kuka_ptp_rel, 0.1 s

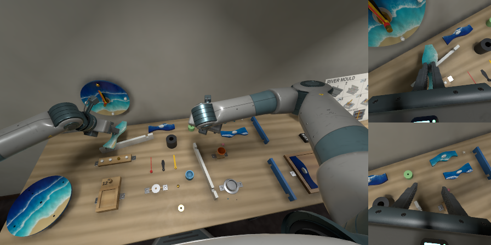R joints 75 36 -97 127 -135 102 121, 557 -195 135, 44 -26 -86, -50 -87 1, 74. L joints 59 56 -71 122 -127 72 44, 607 248 148, 45 -18 -88, -37 -93 0, 12. Torso joints 828. Base. Camera 133 -12 700, 65 -11 -76, -16 -99 0

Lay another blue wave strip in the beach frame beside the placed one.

R: PTP_REL {A1 0.69, A2 -2.70, A3 -0.26, A4 -2.93, A5 0.09, A6 -2.16, A7 -3.05}
L: GRIP(0.3)
